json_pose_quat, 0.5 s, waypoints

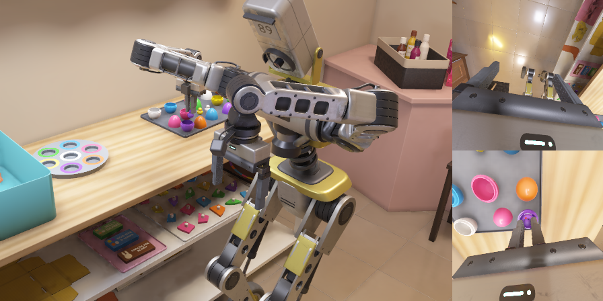R -64 -550 91, 0 0 -100, -22 98 0, 15. L 499 237 328, 0 0 -100, 0 -100 0, 110. Base. Camera 1157 835 882, -64 -62 -46, -71 70 5
{"right": {"position": [-0.064, -0.550, 0.091], "rotation": [0.000, 0.112, -0.994, 0.001], "gripper": 0.015}, "left": {"position": [0.499, 0.237, 0.328], "rotation": [0.001, 1.000, 0.000, 0.000], "gripper": 0.110}, "base": [0.000, 0.000, 0.000]}

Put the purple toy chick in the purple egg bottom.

{"right": {"position": [-0.065, -0.549, 0.091], "rotation": [-0.001, 0.111, -0.994, 0.001], "gripper": 0.013}, "left": {"position": [0.499, 0.235, 0.328], "rotation": [0.000, 1.000, 0.000, 0.000]}, "base": [0.000, 0.000, 0.029]}
